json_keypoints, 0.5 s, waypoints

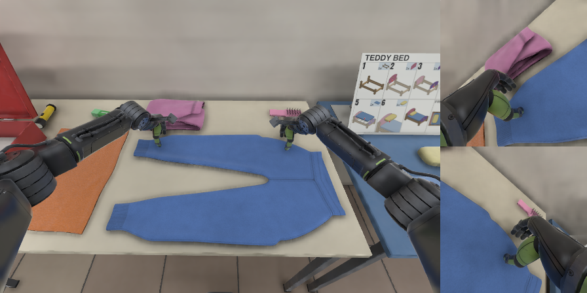R 654 -243 31, 0 0 -100, 100 -1 0, 50, tips 15 14 125, 21 79 125, 4 79 125, -12 80 122, -28 82 109. L 674 228 26, 0 0 -100, -100 2 0, 50, tips 15 -14 124, 21 -79 125, 4 -79 125, -12 -80 122, -28 -81 109. Base. Head 0 48. Camera 104 0 612, 67 0 -74, 0 -100 0
{"right": {"points": [654.3, -244.0, 150.5, 619.5, -243.2, 30.5, 689.5, -243.8, 30.6], "thumb": [15.0, 14.4, 124.5], "index": [20.9, 79.3, 125.4], "middle": [4.1, 79.5, 125.2], "ring": [-12.4, 79.9, 121.8], "little": [-27.7, 81.8, 109.4]}, "left": {"points": [674.7, 227.5, 146.4, 639.5, 228.3, 26.6, 709.1, 227.1, 26.3], "thumb": [15.1, -14.4, 124.4], "index": [20.9, -79.0, 125.3], "middle": [4.1, -79.1, 125.4], "ring": [-12.4, -79.7, 121.7], "little": [-27.5, -81.4, 109.5]}, "base": [0.0, 0.0, 0.000], "head": [0.001, 0.837]}

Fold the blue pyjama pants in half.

{"right": {"points": [654.7, -244.4, 143.6, 619.8, -243.7, 23.6, 690.2, -244.3, 23.7], "thumb": [15.1, 14.1, 124.5], "index": [20.9, 79.5, 125.4], "middle": [4.1, 79.4, 124.8], "ring": [-12.5, 80.3, 121.7], "little": [-27.5, 82.4, 109.4]}, "left": {"points": [675.1, 227.1, 139.4, 639.7, 227.9, 19.5, 709.9, 226.6, 19.4], "thumb": [15.3, -14.1, 124.4], "index": [20.9, -79.7, 125.5], "middle": [4.1, -79.3, 125.4], "ring": [-12.4, -79.4, 121.7]}}
